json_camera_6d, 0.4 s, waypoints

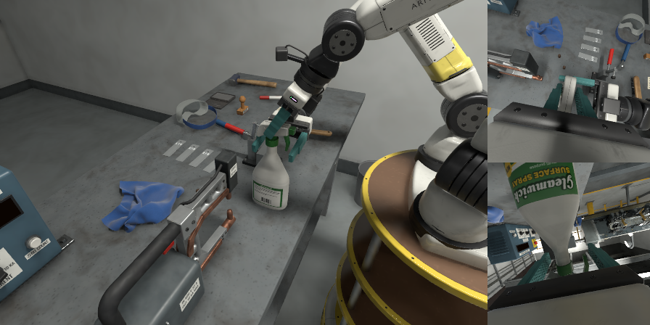R 75 -30 726, -46 63 -63, 89 27 -38, 88. L 73 -83 711, -41 57 71, 47 -54 70, 32. Camera 612, -2 -80 -60
{"right": {"position": [0.075, -0.030, 0.726], "rotation": [0.073, 0.728, 0.681, 0.886, 0.266, -0.379], "gripper": 0.088}, "left": {"position": [0.073, -0.083, 0.711], "rotation": [-0.782, -0.621, 0.045, 0.466, -0.535, 0.705], "gripper": 0.032}}

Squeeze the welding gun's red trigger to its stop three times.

{"right": {"position": [0.075, -0.029, 0.726], "rotation": [0.080, 0.726, 0.683, 0.886, 0.262, -0.382], "gripper": 0.088}, "left": {"position": [0.073, -0.083, 0.711], "rotation": [-0.785, -0.617, 0.050, 0.468, -0.537, 0.702], "gripper": 0.059}}
